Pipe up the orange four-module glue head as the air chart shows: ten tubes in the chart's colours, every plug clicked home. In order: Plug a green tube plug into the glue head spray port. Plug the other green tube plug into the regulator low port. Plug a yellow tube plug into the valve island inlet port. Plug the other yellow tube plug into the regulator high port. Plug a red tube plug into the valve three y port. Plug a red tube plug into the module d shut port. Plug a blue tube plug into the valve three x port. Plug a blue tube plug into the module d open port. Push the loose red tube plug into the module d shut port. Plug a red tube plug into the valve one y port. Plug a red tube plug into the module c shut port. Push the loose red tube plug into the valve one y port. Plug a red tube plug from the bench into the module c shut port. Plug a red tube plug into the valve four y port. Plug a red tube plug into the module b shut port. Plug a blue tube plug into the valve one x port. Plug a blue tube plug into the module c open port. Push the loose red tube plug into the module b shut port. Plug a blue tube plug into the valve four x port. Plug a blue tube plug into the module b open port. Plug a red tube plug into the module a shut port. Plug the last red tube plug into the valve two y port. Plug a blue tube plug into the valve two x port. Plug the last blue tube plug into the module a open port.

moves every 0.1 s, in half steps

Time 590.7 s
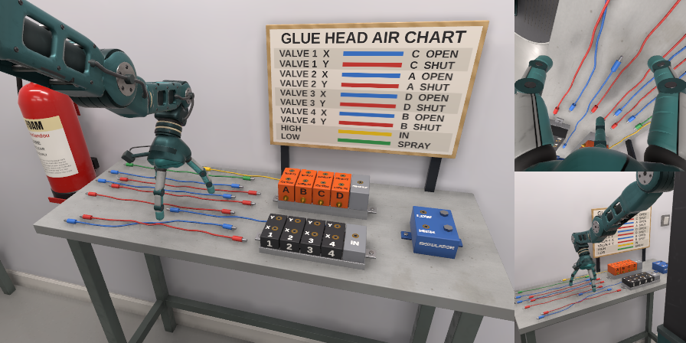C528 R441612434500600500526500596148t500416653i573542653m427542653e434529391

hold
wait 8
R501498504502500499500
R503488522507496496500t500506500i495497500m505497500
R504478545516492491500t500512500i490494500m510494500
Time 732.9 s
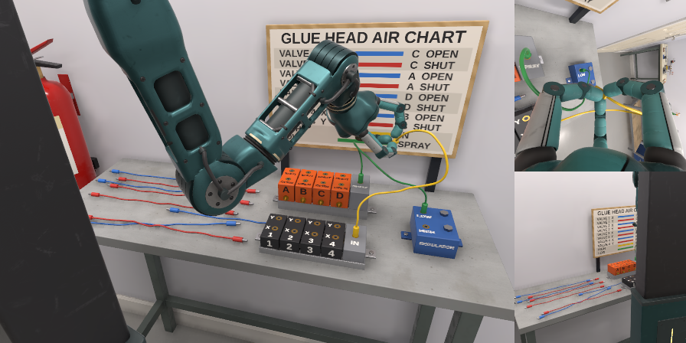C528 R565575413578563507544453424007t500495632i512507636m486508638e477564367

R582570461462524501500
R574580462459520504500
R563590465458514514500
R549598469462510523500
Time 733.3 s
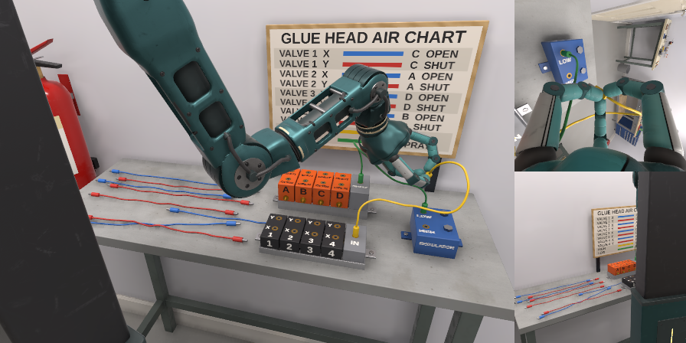C528 R580591404573565479539435435007t500495632i512507636m486508638e487560372

R538600477469508533500
R523596484474506540500t500501500i489493493m513492491
R512570492480502535500
R503542498486500526500
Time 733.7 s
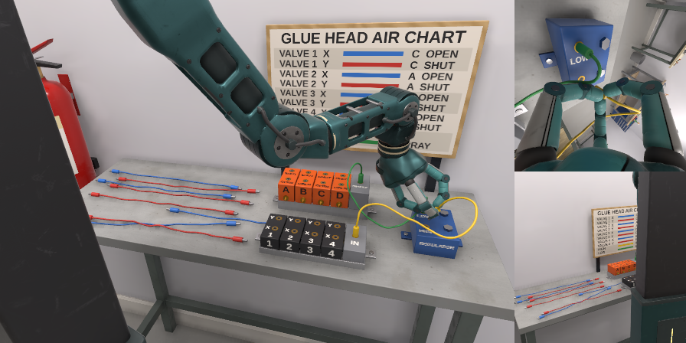C528 R584609401555575464552435445006t500496632i512507637m486508638e502551380

R500520500493500514500t500501500i488493492m514492490
Rt500501500
R497500499t500501500
Rt500501500m515491489
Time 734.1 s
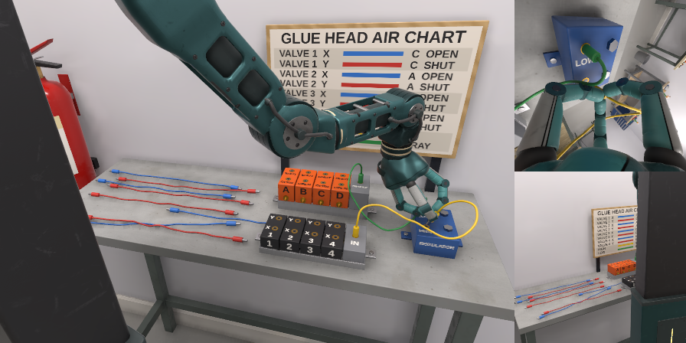C528 R584610401552577462555436446005t500497632i512507637m486508639e506548382

Ri488493491
Rt500501500
hold
Ri487493491
hold
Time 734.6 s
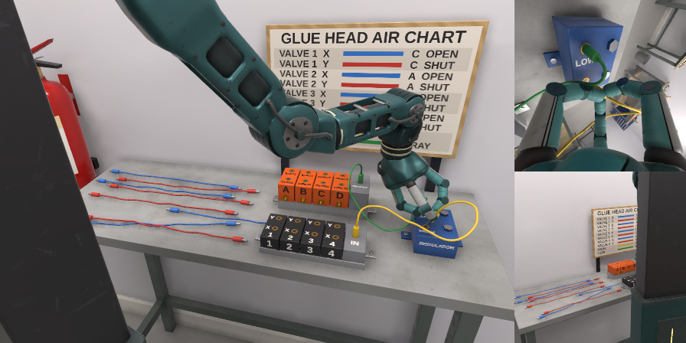C528 R584610401552577462555436446005t500497632i512507637m486508639e505548382

hold
R498506504498498501500
R499510506
R499510503
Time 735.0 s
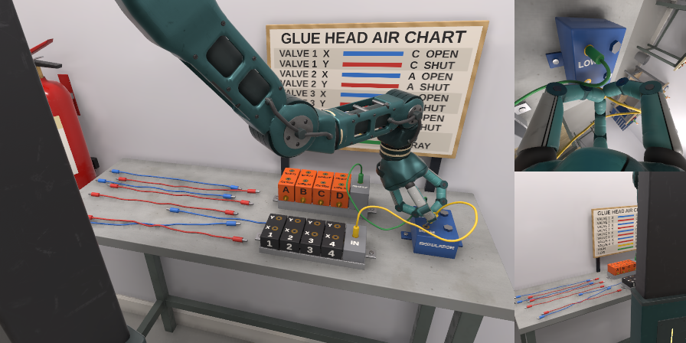C528 R583611401552577462556436447005t500497632i512507637m486508639e506548382

R502506496
R502506492
R502504492
R500506493
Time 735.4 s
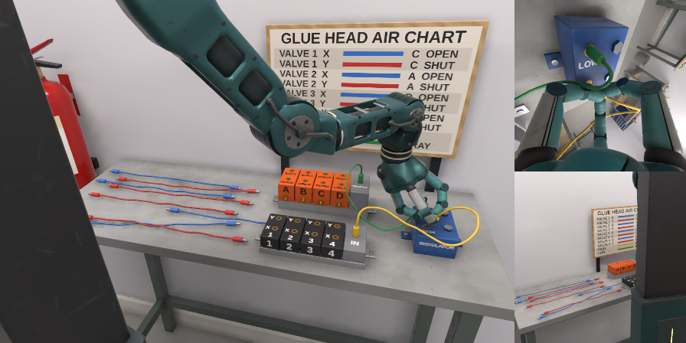C528 R584612400552577462556436447005t500497632i512507637m486508639e506548382

Rt500501500
R501504497
R500502500m515491489
R498500504
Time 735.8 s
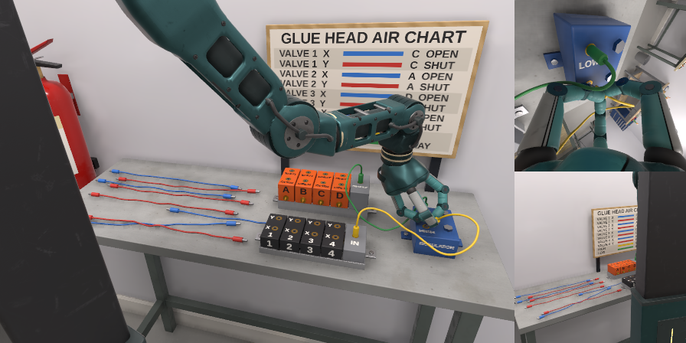C528 R584613400552577462556436447004t500498632i512507638m487508639e506548381

R493498507i486492490
R492498510502500503500m516491489
R492500510504498507500t500501500
R493502507504498507500t500501499m516491488
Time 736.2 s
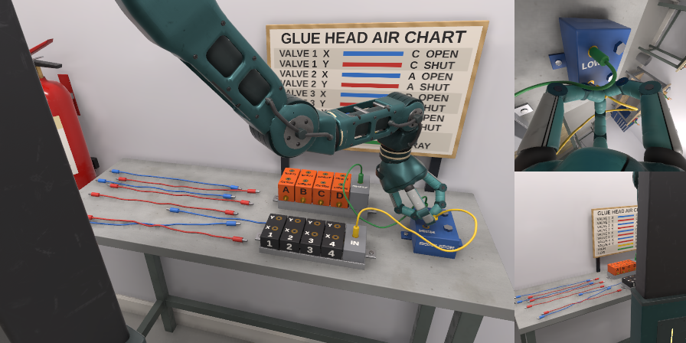C528 R583613401551578464557438446004t500498632i512507638m487508640e506548382

hold
R497504502t500501499
R501500502500500500500
hold
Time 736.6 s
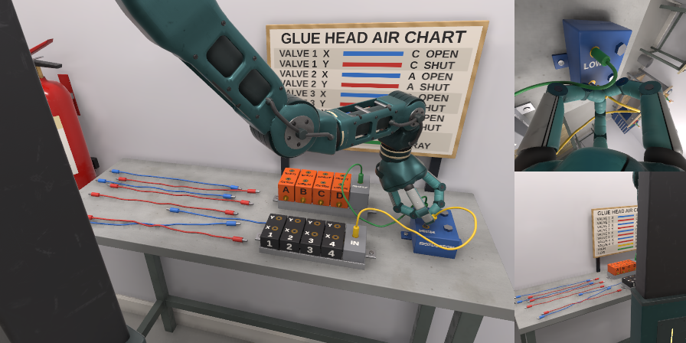C528 R582612401550579465558439446004t500499632i512507638m487508640e506548382

hold
hold
hold
R494504502502500503500
R491504504504500507500
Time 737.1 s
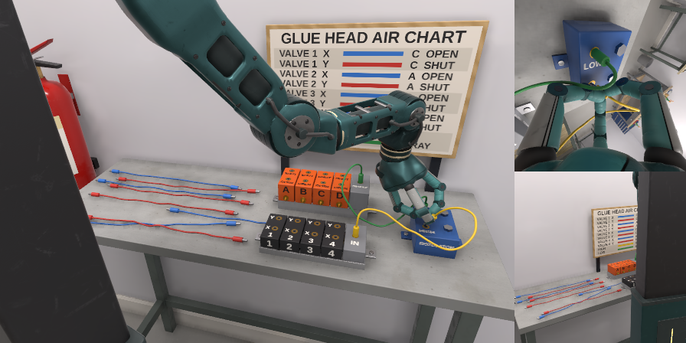C528 R582612402550579465558440446004t500499632i512507638m487508640e506548381

R487506506507500510500
R490508507507500510500
hold
R497508502501500504500
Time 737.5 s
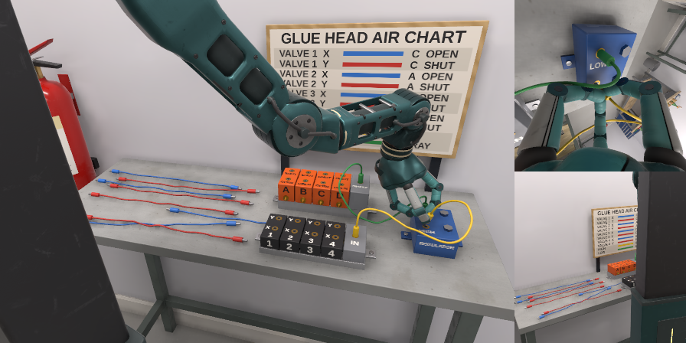C528 R581613403545583468561445443004t500499632i512507638m487508640e507547381

hold
hold
hold
hold
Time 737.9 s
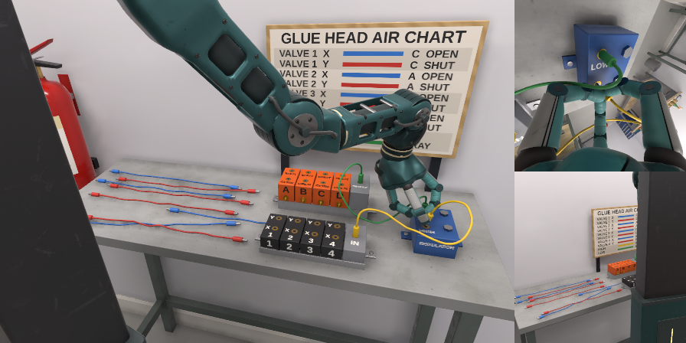C528 R580613403545584468562446443004t500499632i512507638m487508640e507547381

R500498500
R500496500
R500496500493496497500
R498498501487492492500
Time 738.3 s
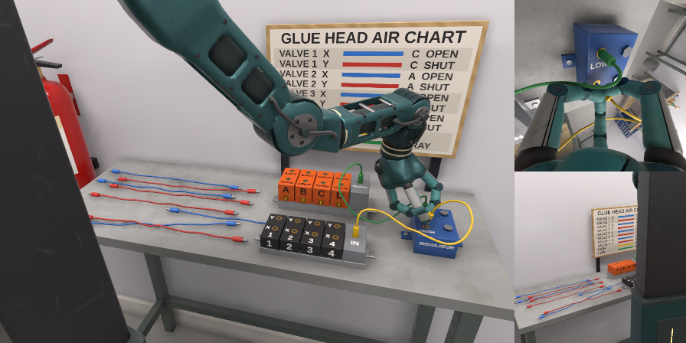C528 R580613403546582467562443446004t500499632i512507638m487508640e507547381

R498500504484488491500
R498500504484490491500
R500502500489494495500
R503504493
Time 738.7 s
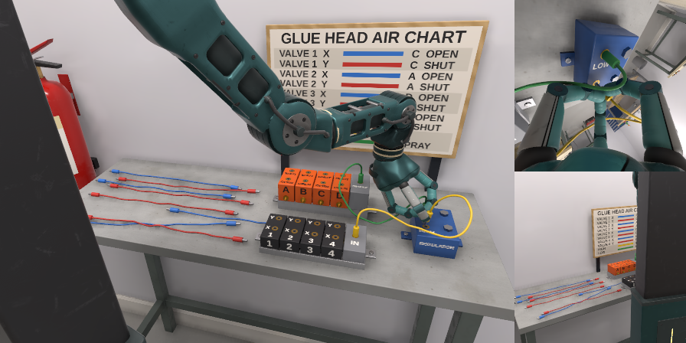C528 R580613403552577462562436455004t500499632i512507638m487508640e505548383

R504504492
R503504493
hold
R499502496
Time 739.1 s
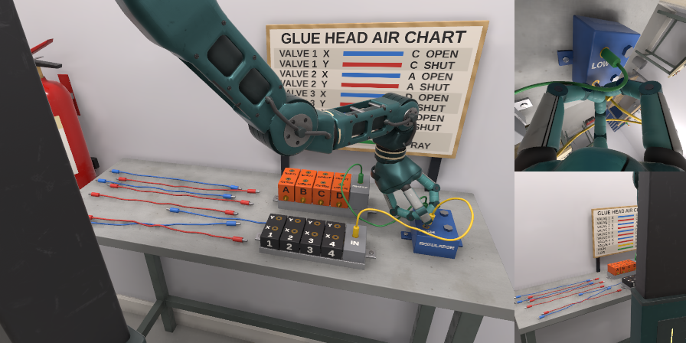C528 R581613402552577462562436455004t500499632i512507638m487508640e505548383

R499502498
hold
R498504501
R497504502
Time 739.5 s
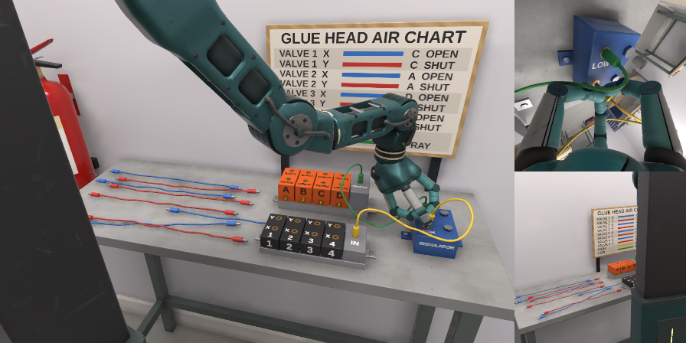C528 R581614402552577462562436455004t500499632i512507638m487508640e505548383

R497504502502500503500
R498504504504500507500
R498502504506500508500
R498502504506500508500
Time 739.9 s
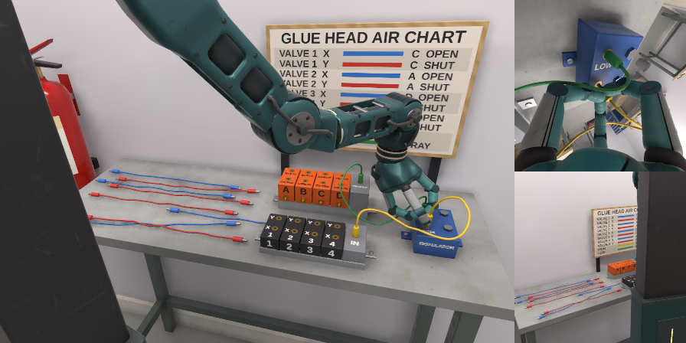C528 R580614402548580465565440453003t500499632i512507638m487508640e506547383

R498504504507498510500
R499504503507498510500
R498504501504500507500
hold
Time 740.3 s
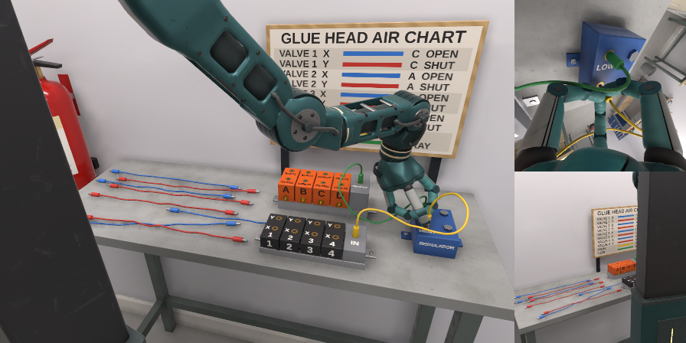C528 R580614403544584468568445451003t500499632i512507638m487508640e508546382

hold
Ri486492490
R500504500501500502500t500502499i484491488m518490486
R502504499509504506500t500505496i480489483m522487481
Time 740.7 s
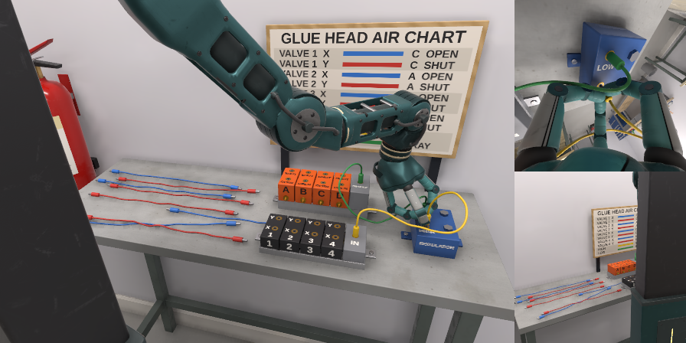C528 R580614403544584468568446450003t500499632i512507638m487508640e509546382

R503506498516508513500
R503506498517506518500i480488483m523487480
R502504499516504520500
R500504500516500520500t500497501i485491488m517490485
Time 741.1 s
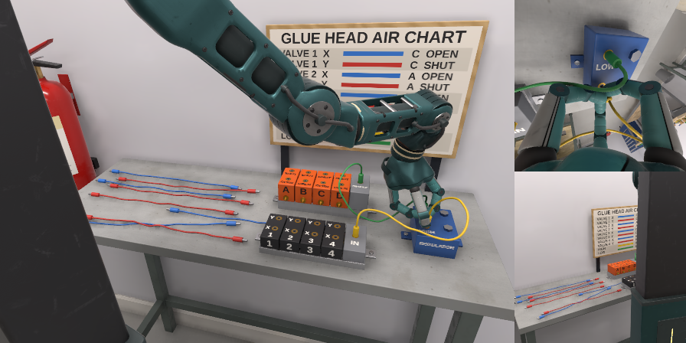C528 R580614403532592477571461442004t500501630i512507638m487508640e514542380

R498504501513500520500t500487505i496498495m506496493
R500504500512506514500t500483507i503502499m498501497
R502502499510510508500t500482506i505503499m497502496
R503498498509512503500i505503500
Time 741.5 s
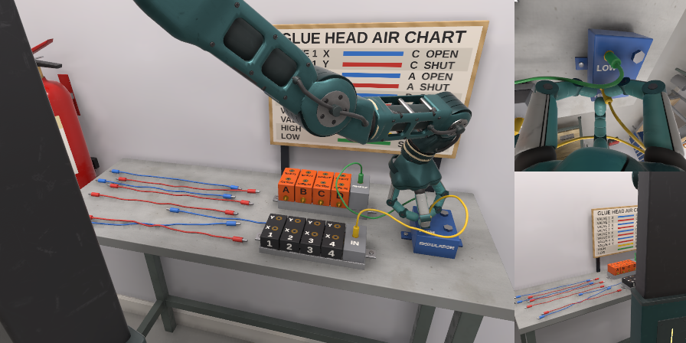C528 R580615403523596483572472436017t500484636i515508636m485509636e519538379

R505492497511512502500t500495500
R503494498511514502500t500499500m499501501
R502494496508514502500i500500501
R505496497508514502500
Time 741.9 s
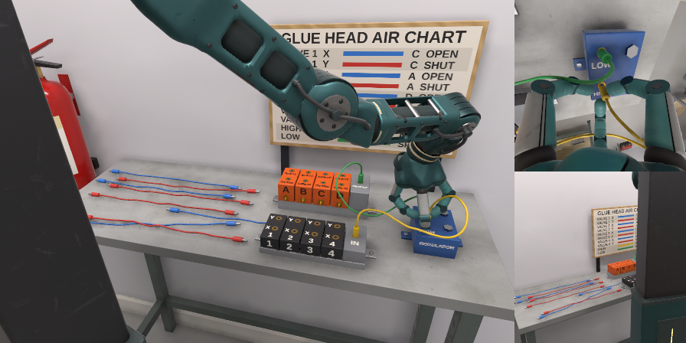C528 R580614402521597488565477428022t500481637i517510636m483510637e519539377

R505496497509512503500i499500500
R505496497509512503500
R503494498508514502500
R503494498508514502500
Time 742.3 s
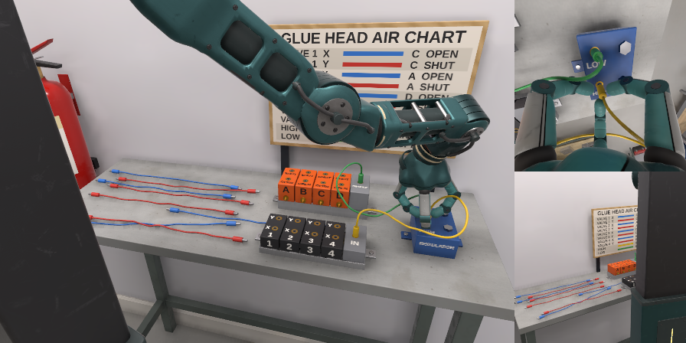C528 R581613402518598492559483421021t500481637i516509636m483510637e519539374

R503496498508512502500
hold
R502500499503502501500
R500500500
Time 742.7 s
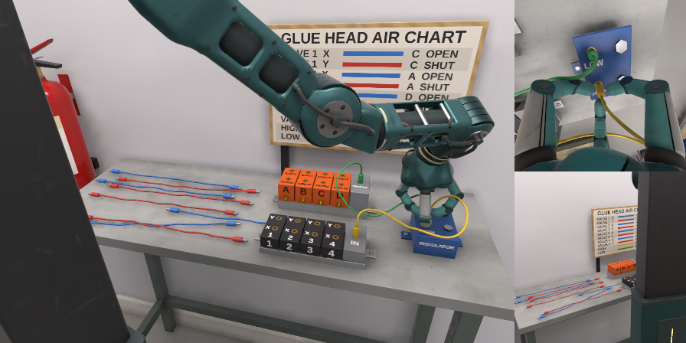C528 R582613401517598495555487418021t500481637i516509636m483510637e519540373

Rt500505500i496498500m505497500
hold
Rt500505500i496498500
Rt500504500i496498500m505497500
